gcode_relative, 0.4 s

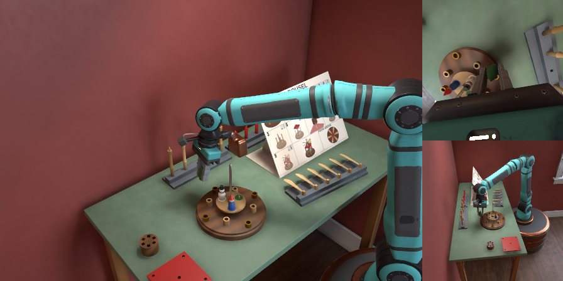R 630 363 122, 5 19 -98, 97 -25 0, 25. Camera -178 1022 961, 63 -55 -56, -68 -74 -4

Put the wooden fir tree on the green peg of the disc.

G91 G1 X-64.6 Y-45.7 Z14.6 A0.1 B-0.5 C-9.2 S0.0
